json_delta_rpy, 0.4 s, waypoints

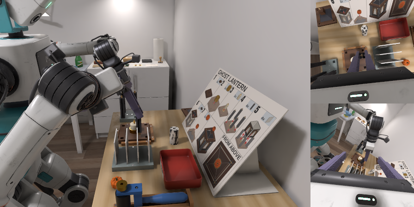R 338 -244 267, 18 90 -40, 91 0 41, 128. L 452 -89 124, 40 -6 -91, -14 -99 0, 19. Camera 353 -786 469, 21 89 -40, 97 -23 0

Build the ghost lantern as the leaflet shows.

{"right": {"position": {"x": 0.0, "y": 0.1, "z": -0.2}}, "left": {"position": {"x": 27.6, "y": -3.5, "z": -5.8}, "grip": 0.00}}
